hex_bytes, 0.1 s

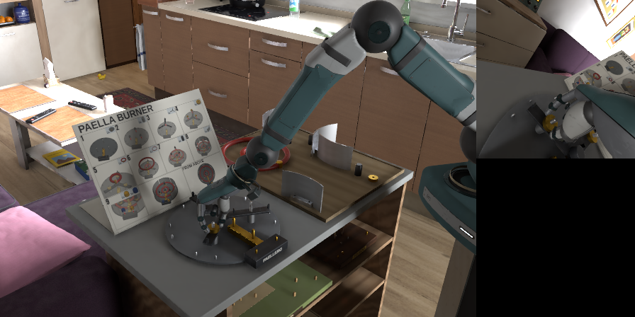R -55 688 960, 0 100 0, -99 0 15, 4, tips 1 34 124, 29 60 126, 6 44 70. Base. Camera 751, 0 46 89, 100 -1 0

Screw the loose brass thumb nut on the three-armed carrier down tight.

800800800800800800FFF81D7FF7EF7E58067F8800800800800800800
